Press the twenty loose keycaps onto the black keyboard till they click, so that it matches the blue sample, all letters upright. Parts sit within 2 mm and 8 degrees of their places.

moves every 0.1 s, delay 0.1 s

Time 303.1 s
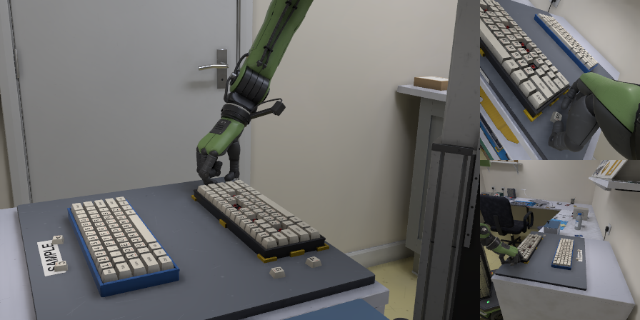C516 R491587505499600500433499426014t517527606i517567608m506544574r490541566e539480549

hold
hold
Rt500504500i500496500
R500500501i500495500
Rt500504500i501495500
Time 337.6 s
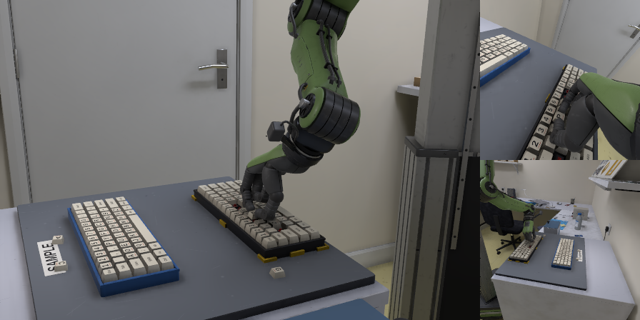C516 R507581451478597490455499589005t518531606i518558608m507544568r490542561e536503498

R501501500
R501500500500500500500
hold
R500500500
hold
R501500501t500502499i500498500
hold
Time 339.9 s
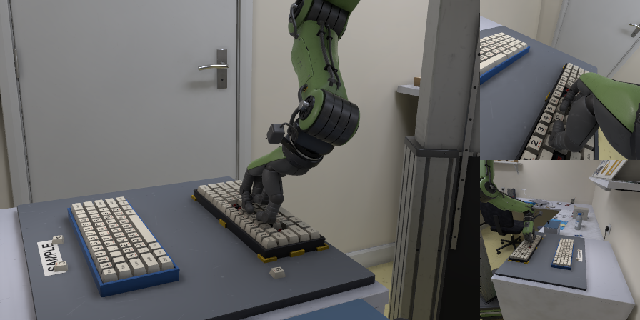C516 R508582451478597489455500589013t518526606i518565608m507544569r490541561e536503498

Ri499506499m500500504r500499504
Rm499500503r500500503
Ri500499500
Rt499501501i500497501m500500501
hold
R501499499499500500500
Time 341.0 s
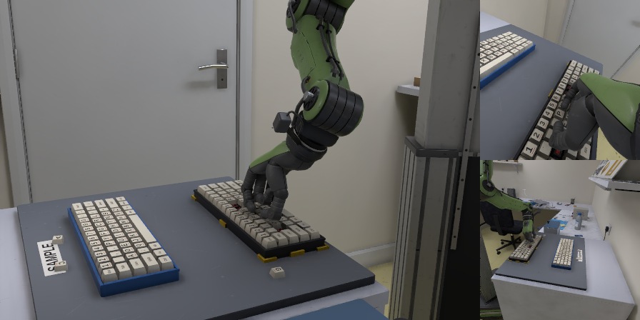C516 R510580446481595474449513585014t517527607i517567608m506544574r490541566e535499502

R502502497
R500503499499501500500
R500504499
R500505500
R500506500501500499500t500500499
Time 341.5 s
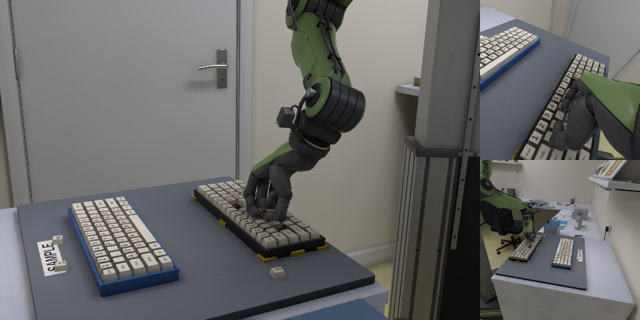C516 R510581445481594471449516585013t517527607i517567607m506544574r490541566e536500503

R500507499
R499508498500501499500
hold
R500507498i499503504
hold
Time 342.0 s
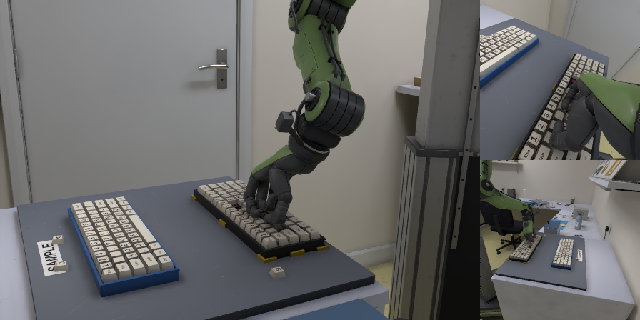C516 R510582446481594473450514585012t517527606i518565605m506544574r490541566e536501501

Ri499504505
hold
R500507499i498505505
R501507501i498505505
Ri498506506
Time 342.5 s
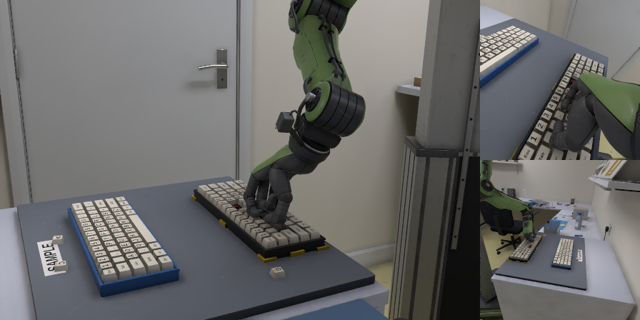C516 R511582446481594473450514585012t517527606i518565606m506544574r490541566e536500502

hold
R499507498i497507506
R498507495
R498507495498500499500i497508506
R498507496
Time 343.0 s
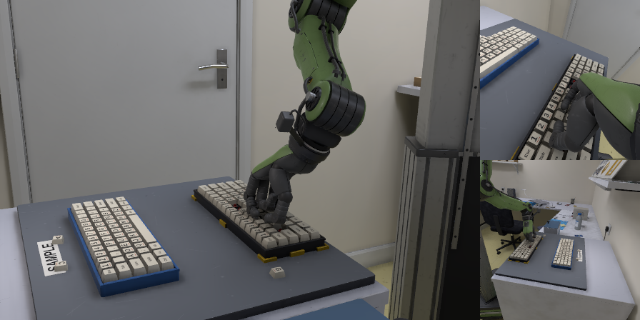C516 R510581446481594473450514585013t517527606i517566607m506544574r490541566e536501501

R499501498498499499500i497507506
R500495501498498500500i497507506
R498491506498497501500i498506504
R497489510498497502500
R499492508i501497497
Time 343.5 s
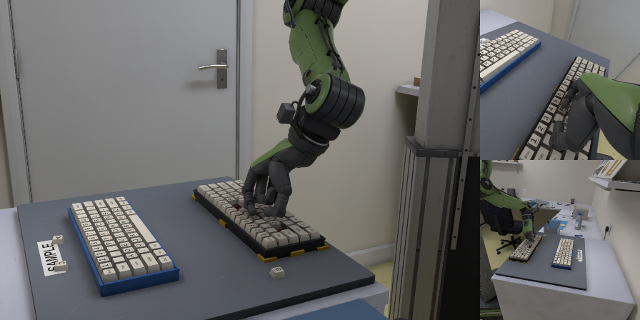C516 R510578447481594470447516583016t517527606i516573613m506544574r490541566e533497505

Ri501494495
Ri501495496
hold
R499500500i500499499
hold
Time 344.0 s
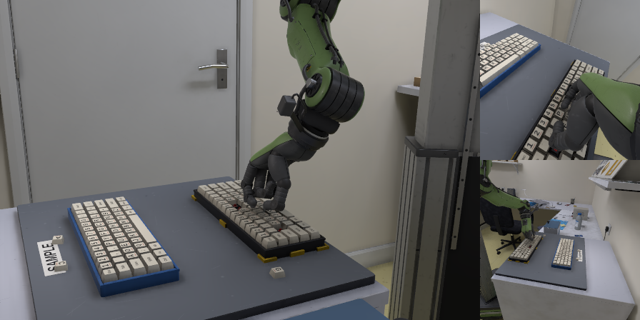C516 R509577448481593470446516583014t517527606i517568608m506544574r490541566e533496506

R501501499
R502504496500501499500
R502506494
R502506493501501499500
R501505495501501499500
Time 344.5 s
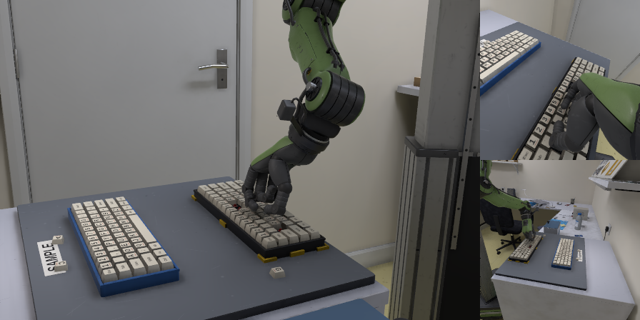C516 R510579446481594471448516584013t517527606i517567608m506544574r490541566e534498504

R500504498
R500503500
R500503500500501500500
R500504500
R500506500500501499500
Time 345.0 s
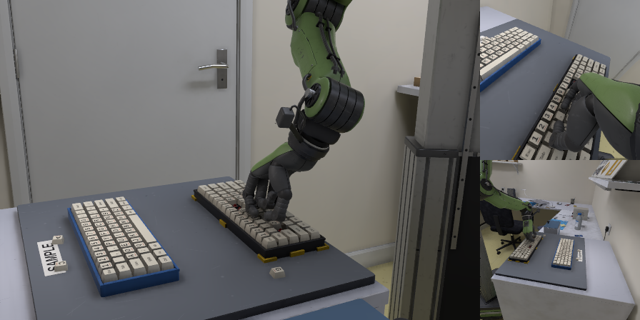C516 R510581446481594471449516584013t517527606i517567607m506544574r490541566e535500503

R500507499
R500508499500501499500
R499509498i499501503
Ri499502503
Ri499503504
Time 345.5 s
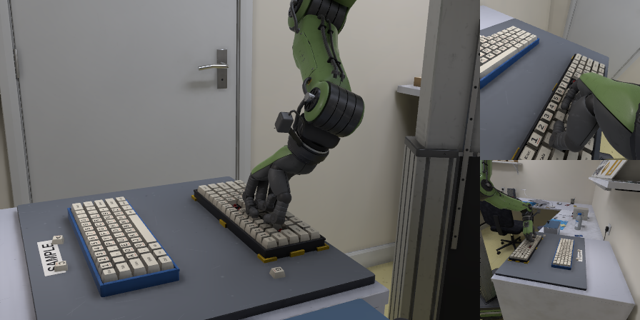C516 R510582446481594473450514585012t517527606i518565605m506544574r490541566e536500501

Ri498503505
Ri498504505
R500508498i498505506
R501508500
R501508502i498506506
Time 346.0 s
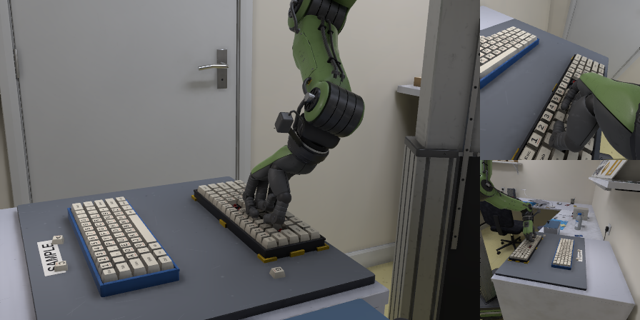C516 R510582446481594473450514585012t517527606i518565606m506544574r490541566e536500502

hold
R500508499i497508506
R499508495i497508507
R498508494498500499500i497509507
hold
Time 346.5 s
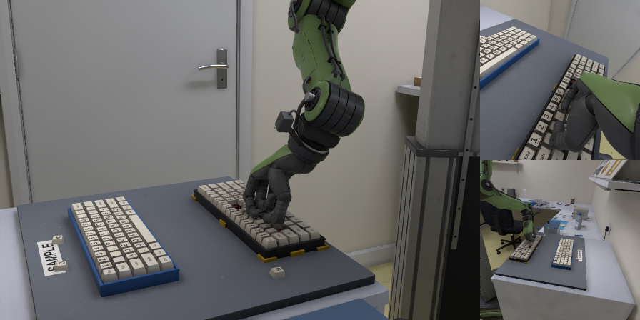C516 R510581446481594473450514585012t517527606i518565607m506544574r490541566e536501501

R497509496i497509506
R496509498498499499500
R496509499
hold
R498509499i497510507
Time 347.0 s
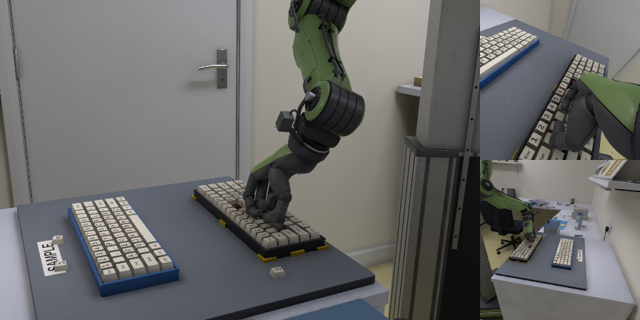C516 R510581446481594473449514585012t517527606i518565607m506544574r490541566e536500501

R501509498498501498500i497511507
R502509498
R502509498i497511507
R501506499
R500499500498498500500
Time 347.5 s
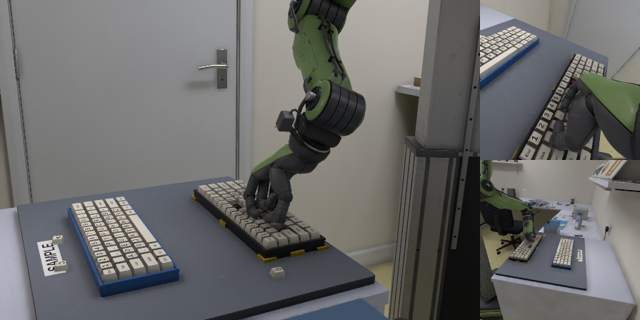C516 R511581445481594473450514585014t517527606i517568609m506544574r490541566e536500501

R498494504498497501500i497509505
R496490510498497502500i498507503
R497491510i499502500
R499495505498499501500i501493496
Ri502492495
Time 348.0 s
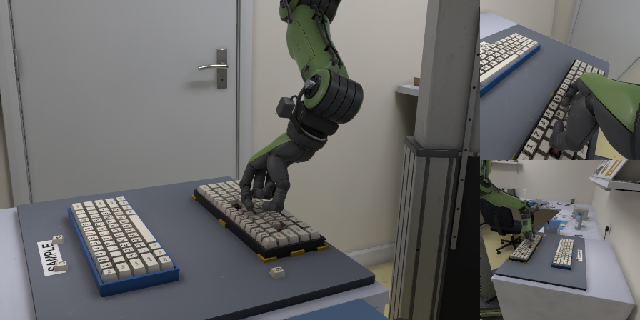C516 R509577448481593470446516583017t517527606i516574612m506544574r490541566e533495506

Ri501494496
Ri501497498
R501500494502500500500
R503498484505500499500
R505496472508500498500
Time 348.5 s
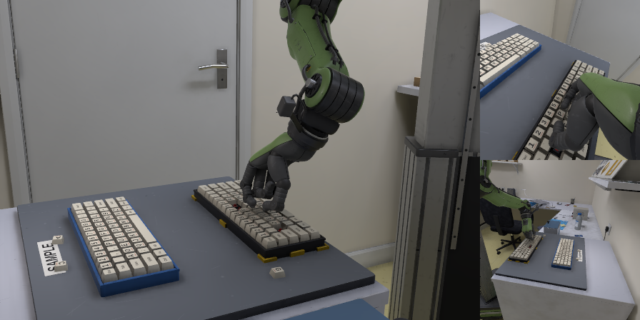C516 R510577445481594472446514583013t517527606i517567608m506544574r490541566e534498503

R506494460511500496500
R507496454514500494500
R507500454515501491500
R507504458514501489500
R506508463512501489500
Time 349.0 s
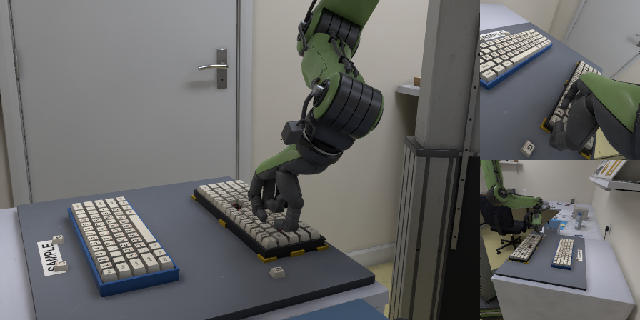C516 R514576424494600496448500585013t517527606i517567608m506544574r490541566e540512475

R505509470510500489500
R505509479508500491500
R504506487504500495500
R502502495501500498500
hold
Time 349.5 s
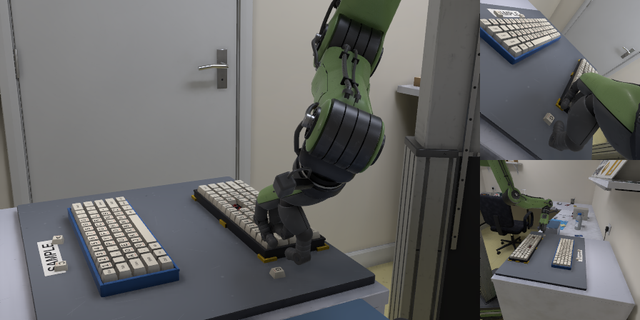C516 R517580414508599509448497585013t517527606i517567608m506544574r490541566e543514457

hold
hold
R497510502500502501500
R495519505500504502500
R497520504499503501500
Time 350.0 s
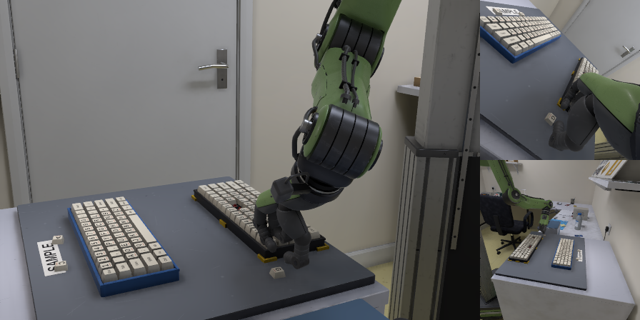C516 R516585415506599508451496587013t517527606i517567608m506544574r490541566e543514457

R499515502499501500500
R500508501
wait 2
Ri499501500
Rt501502500i500496500
Rt501504500
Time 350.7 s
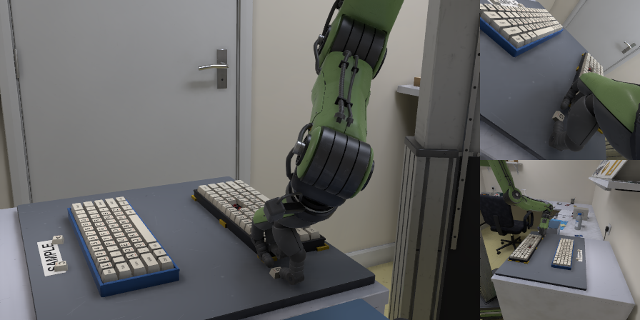C516 R515588415507599507451497587013t517527606i518566607m506544574r490541566e544514456

Ri500495500
Rt500503500i500495500
Rt500502500i501495500
Rt500502500i501495500
Rt500501500i500499500
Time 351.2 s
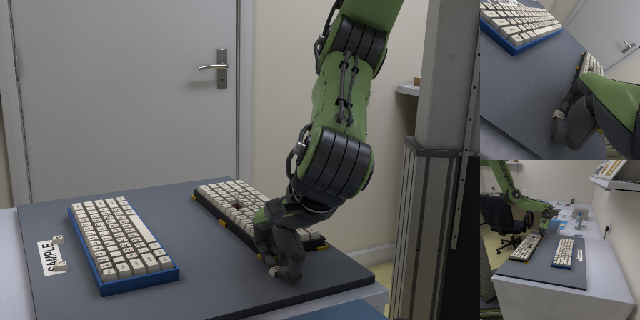C516 R516588416507599507451497587005t517532606i519559608m506544574r490541566e544514456

Rt500500499i500499499m500500499r500500499
Rm500500498r500500498
Rt500501499i500497499m500500497
Rr500500498
hold
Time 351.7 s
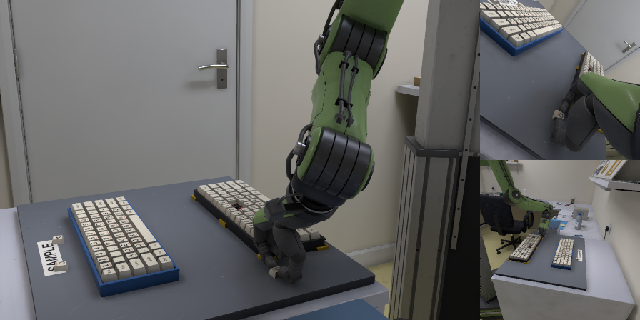C516 R516588416507599507451497587005t517532606i518559608m507544571r490541564e544514456

hold
R500499500m500500499
R500497500501500500500t501502499r500500499
R500495500m500500498
R500494499501501500500t500502499r500500499
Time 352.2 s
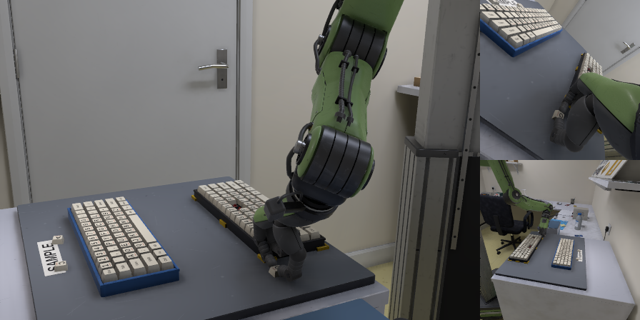C516 R516587416507599508451496587004t518532607i518559608m507544570r490541562e544514456

R500494500502501500500i501496498
R500494500
R500496500
hold
hold
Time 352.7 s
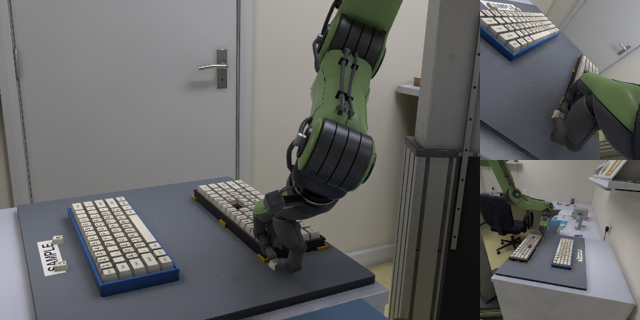C516 R516584416507599510452495587004t518532607i518559608m507544569r490541561e543514455

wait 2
R500496500501501500500
R500493500501500500500
R498491500499497501500
R496491502497494501500
R492492503495490500500
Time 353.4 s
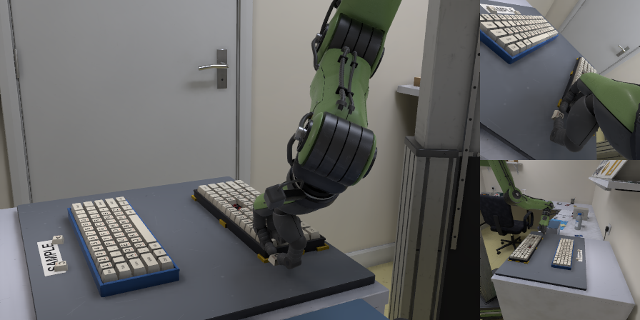C516 R515581416506599510449495586004t518532607i518559608m507544569r490541561e542514458

R488494504495485500500
R486496505495483499500
R486498505495482499500
R486499505496481500500
R487499506496481500500
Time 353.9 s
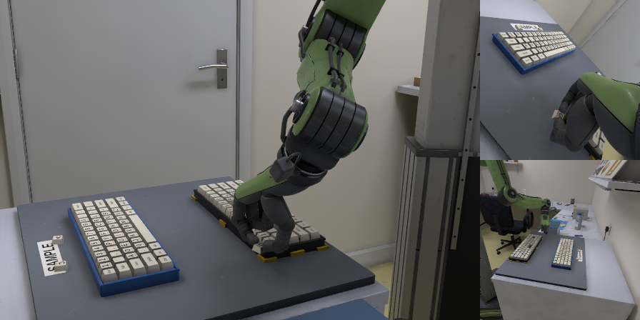C516 R508579418505600502427502568004t518532607i518559608m507544569r490541561e536511471

R488498507497481500500
R489498507497481500500
R490499506497482500500
R492499506498482500500
R493498507498482500500
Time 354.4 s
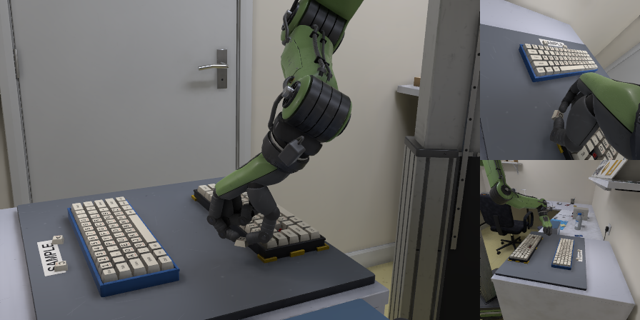C516 R502578421505600499408505538004t518532607i518559608m507544569r490541561e530505483

R493499507499482500500
R494499507499483500500
R495499507499484500500
R495499507499483500500
R496499507499483500500
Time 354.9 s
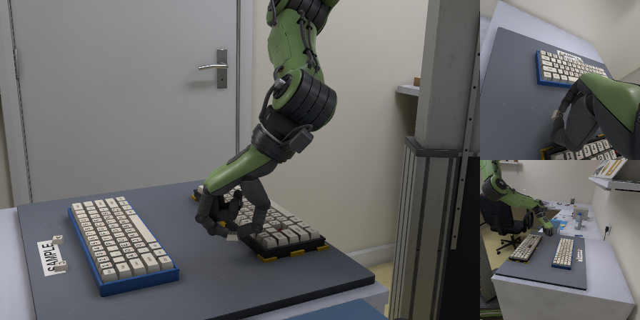C516 R499578425505600499400505507004t518532607i518559608m507544569r490541561e524497493

R497500508500484500500
R497500508500484500500
R497499507500484500500
R498499507500485500500
R498500507501485499500
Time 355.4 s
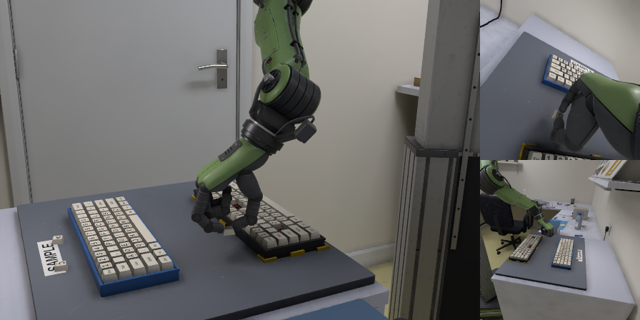C516 R497578429505600500403505476004t518532607i518559608m507544569r490541561e519488499

R499500508501484499500
R499500508501484499500
R499500508501485499500
R499500508501485499500
R499500508501485499500
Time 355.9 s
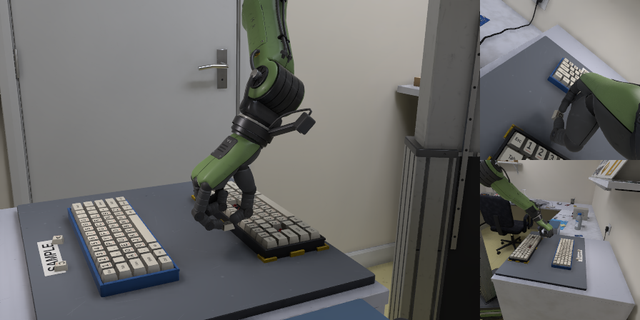C516 R496578433506600504414507449004t518532607i518559608m507544569r490541561e513480502

R500500509501485499500
R500500509501485499500
R501500509501485499500
R501500509501485499500
R501500510501485499500
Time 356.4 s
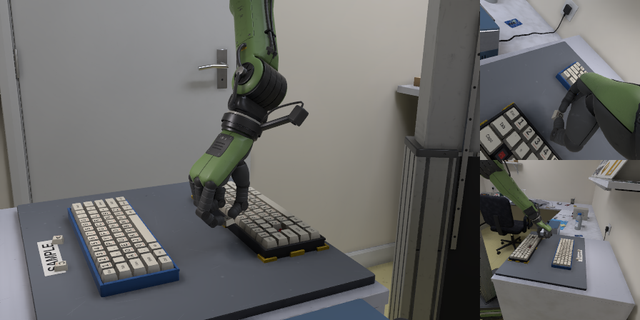C516 R496578438507599508432510427004t518532607i518559608m507544569r490541561e509472502

R501500511501485499500
R501500510501485499500
R501500511501485499500
R501500512501486499500
R501500512500486499500
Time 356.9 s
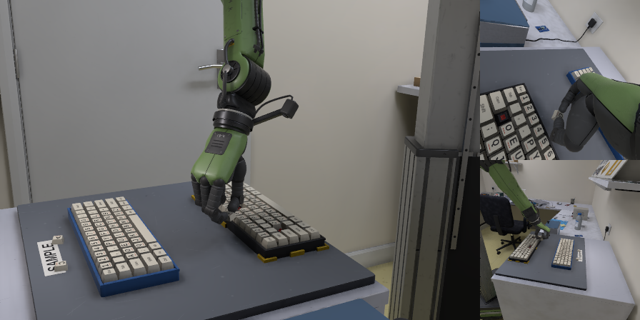C516 R496578444506599512456513411004t518532607i518559608m507544569r490541561e506467502

R502501512500485499500
R502501513500485499500
R502500514500486499500
R502500514499486499500
R502501515499486499500
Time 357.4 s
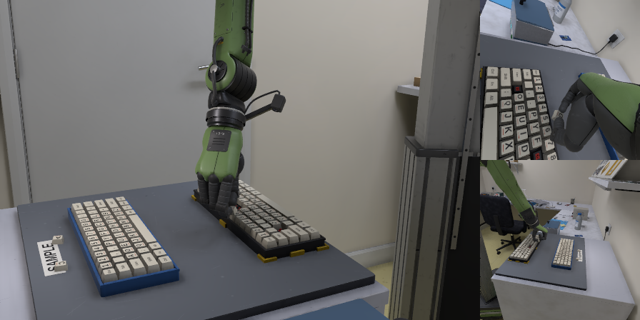C516 R497578451504599513481513403004t518532607i518559608m507544569r490541561e505464503

R502501516498486500500
R502501516498486500500
R502500516498487500500
R502500511499492500500
hold
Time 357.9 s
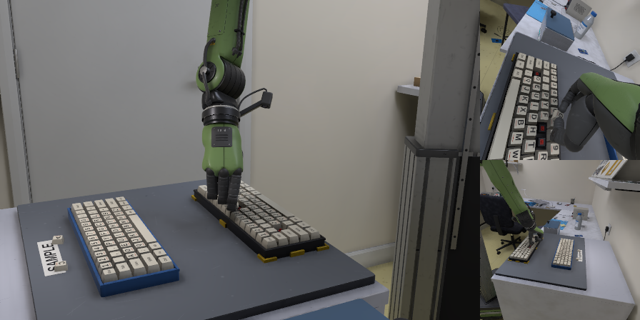C516 R498579459501600510506510401004t518532607i518559608m507544569r490541561e506463505

hold
hold
R501500507499495501500
R502501516497489501500
R503501521495487501500
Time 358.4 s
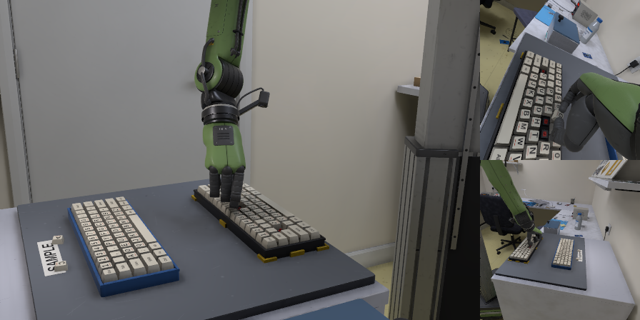C516 R498579462499600508514508401004t518532607i518559608m507544569r490541561e507463506

R504501521495487502500
R504500520495488503500
R503500519495488503500
R502499517496490503500
R503499514497493502500
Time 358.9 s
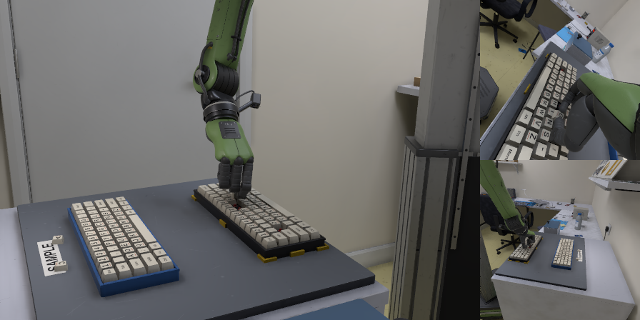C516 R499579472494600498536500407004t518532607i518559608m507544569r490541561e511464511

R502499508498496501500
hold
hold
hold
B500500505
B500500518
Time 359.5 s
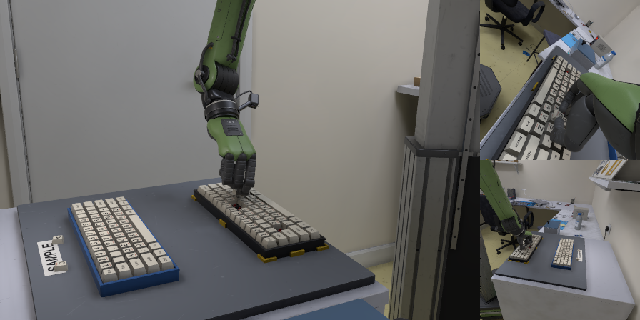C516 R500579474493600496539499408004t518532607i518559608m507544569r490541561e511464511

R500500499 B500500533
B500500538
B500500529
B500500513
hold
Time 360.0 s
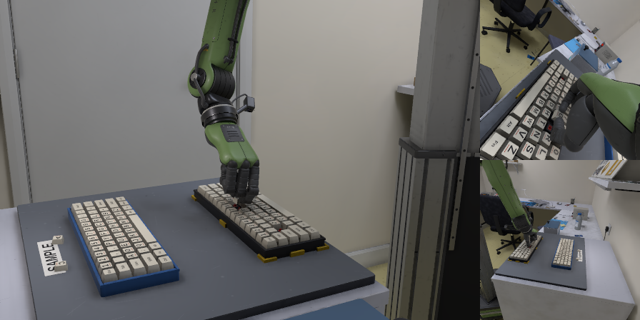C516 R501579462493600495548499412004t518532607i518559608m507544569r490541561e508464500

hold
hold
hold
hold
R501502501499500501500
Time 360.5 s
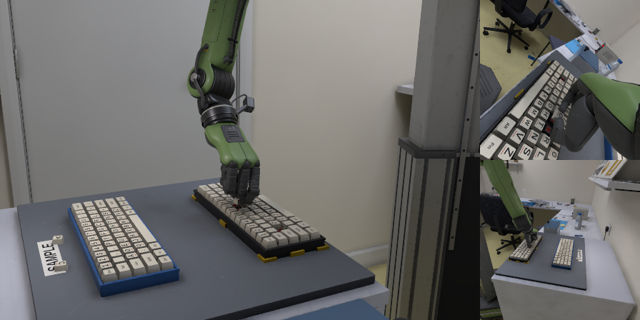C516 R501579462493600495548499412004t518532607i518559608m507544569r490541561e508464501

R501505502499500503500
R501505502499501503500
R500504500
hold
R500501499500501500500
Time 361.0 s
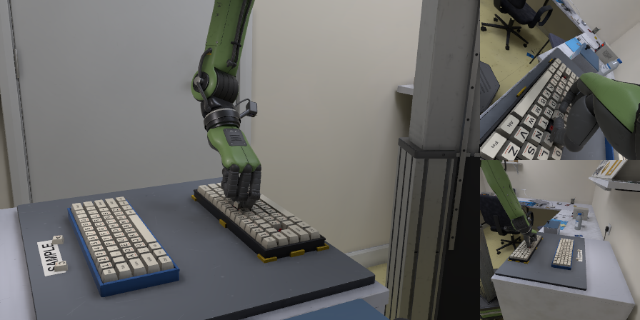C516 R501581463490599493547499412004t518532607i518559608m507544569r490541561e510466502

hold
hold
hold
R500502500500500501500
hold
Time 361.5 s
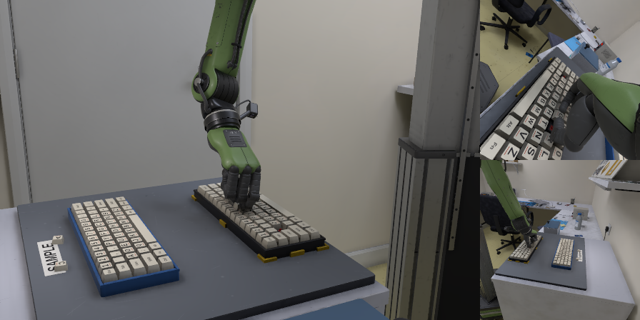C516 R501582463490599494547499412004t518532607i519559608m507544569r490541561e510467502

hold
R500501501
hold
hold
Rt499501499i500499500
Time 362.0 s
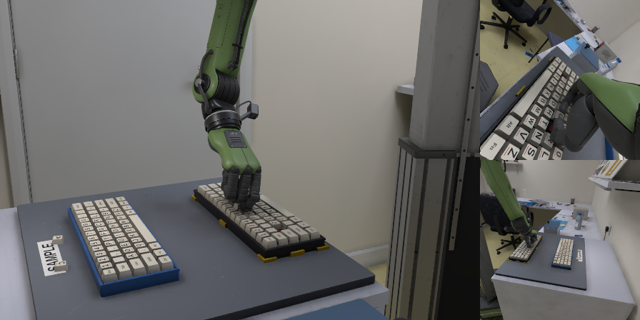C516 R501582462490599493547499412004t518532607i519558607m507544569r490541561e511467502

R500500501t499500500i500499500
Rt500498500i500502500
Rt501497500i500503500
Rt501495500i500505500
Rt500495500i499508501m500500501r500500501
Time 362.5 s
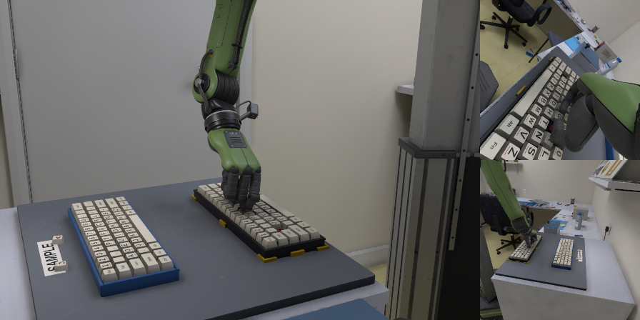C516 R500582463490599494547499412007t518530607i519560607m507544569r490541561e510467503

Rt499498500i498508501m500500503r500500503
Ri498507501m500500504r500500503
R500499500500499500500m500500504r500500503
R498496503502497501500t500500499i499503501
R495494506503496501500
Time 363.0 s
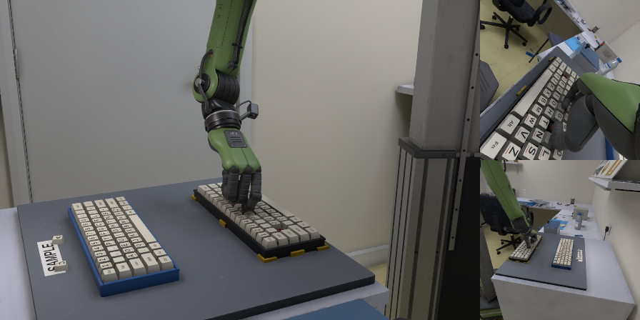C516 R500582463490599494548499412015t517527607i517569608m507544573r490541565e510466502

R494495510503497501500i500498500
R494498511502499501500
R496501508501500502500
R499502503501501502500
R500502501502501502500i500499500
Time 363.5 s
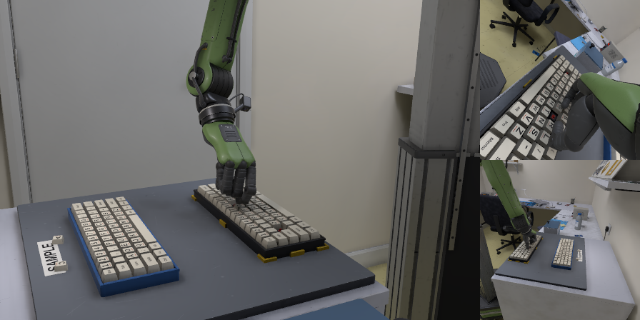C516 R498580467487599497551504414015t518526606i517568608m507544574r490541566e509464502

R501503500502502502500
R501503499501502501500
R501503500500502501500
R500504501500502501500
R500504501500502501500
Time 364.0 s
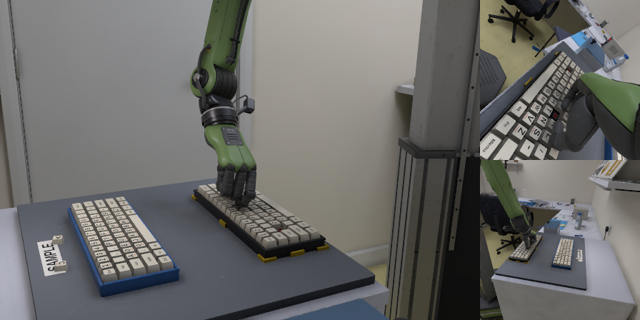C516 R498582467485599499548507412013t518526606i518565606m507544574r490541566e510465502

Ri499503503
hold
Ri499504504
R499502502i499505505
hold
R498502501i499506506
R498502500
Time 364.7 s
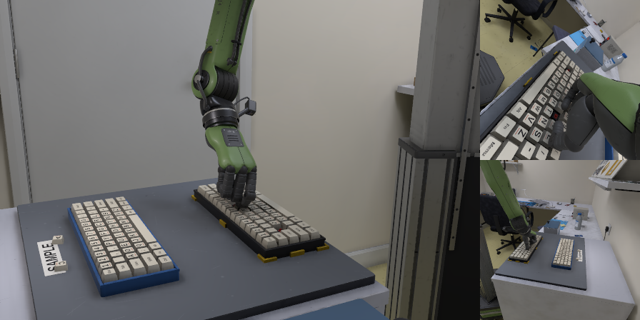C516 R498582467485599499547506412013t517526606i518565605m507544574r490541566e510465503

Ri499506506
Ri498507506
R499503502
R500503504i498508506
Ri498509507
